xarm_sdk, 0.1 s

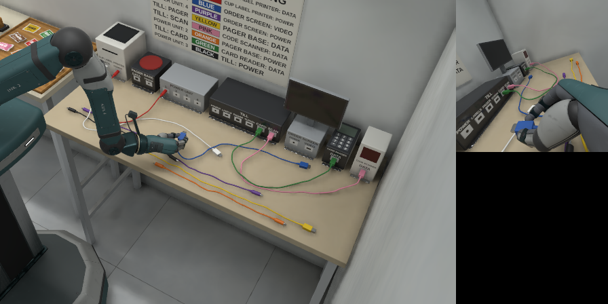R 442 446 916, 7 90 -43, 100 -7 3, 5, tips 16 33 124, 16 61 126, 7 45 65. Base. Camera 1015 -468 2039, -27 62 -74, 88 46 6
arm.set_servo_cartesian([441.9, 445.7, 915.8, 175.9, -64.3, 89.9])
arm.set_gripper_position(45)
arm.move_thumb(15.5, 32.6, 124.3)
arm.move_index(16.1, 60.6, 125.6)
arm.move_middle(6.8, 44.6, 65.1)
base.move(0.0, 0.0, 0.0)

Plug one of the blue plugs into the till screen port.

arm.set_servo_cartesian([501.1, 441.6, 916.5, 176.4, -62.7, 85.7])
arm.set_gripper_position(0)
arm.move_thumb(15.5, 39.5, 122.3)
arm.move_index(16.6, 53.0, 123.6)
arm.move_middle(6.8, 44.6, 65.7)
base.move(-0.1, 0.0, 0.0)
